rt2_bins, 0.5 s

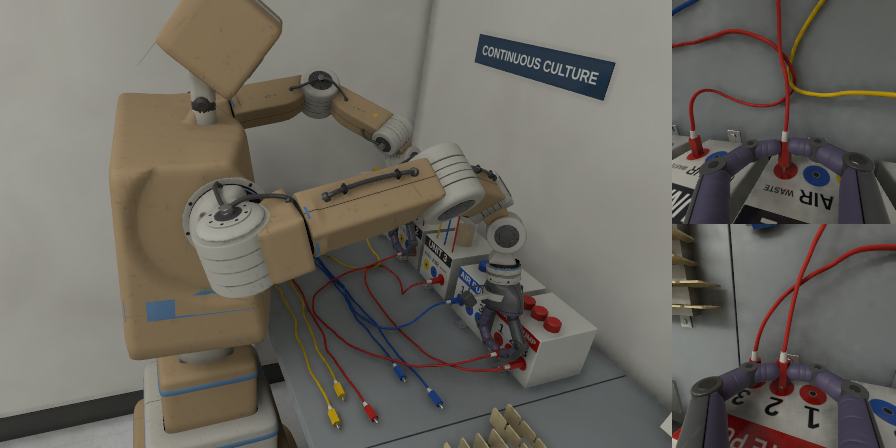R 503 -265 33, -1 -28 -96, 0 96 -28, 6, tips 0 -12 129, 0 10 129. L 493 105 34, 0 -27 -96, 0 96 -27, 6, tips 0 12 131, 0 -11 130. Base. Camera -55 -786 635, 34 82 -46, 94 -34 7

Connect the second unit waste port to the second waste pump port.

0 132 129 129 128 128 128 255 128 129 127 128 128 128 132 128 129 128 128 128 255 128 127 127 128 128 128 128 128 128
